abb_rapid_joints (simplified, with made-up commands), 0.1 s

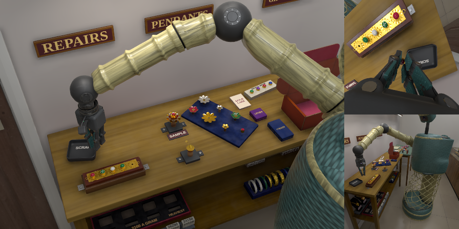R joints 115 -5 54 72 130 67 -46, 793 224 99, -2 0 -100, 96 26 -2, 11. Torso joints 600. Base. Camera -14 701 1095, 49 -52 -70, -73 -68 -1
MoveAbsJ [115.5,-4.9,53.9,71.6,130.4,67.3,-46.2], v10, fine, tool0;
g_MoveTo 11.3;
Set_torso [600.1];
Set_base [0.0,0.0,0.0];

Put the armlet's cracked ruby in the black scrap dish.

MoveAbsJ [110.6,-7.8,55.7,60.4,128.0,71.7,-65.0], v500, fine, tool0;
g_MoveTo 0.1;
Set_base [0.2,0.0,0.0];
